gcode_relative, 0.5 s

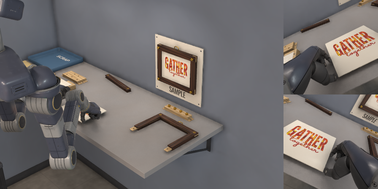R 453 84 945, -1 31 -95, 100 1 0, 25, tips 15 19 124, 15 74 126, 6 43 74, -10 40 66, -22 39 60. L 454 308 947, -1 -30 -95, -100 4 0, 25, tips 15 -19 124, 14 -74 125, 6 -44 74, -10 -40 66, -22 -39 60. Base. Camera -514 -1364 1964, 60 65 -46, 73 -69 -3

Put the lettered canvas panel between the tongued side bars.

T1 G91 G1 X0.0 Y4.1 Z0.1 A-0.1 B0.1 C-0.1 S24.6
T2 G91 G1 X-0.3 Y-4.1 Z0.1 A0.0 B0.0 C0.0 S24.4
T2 M100 (index) 0.8 0.0 1.0
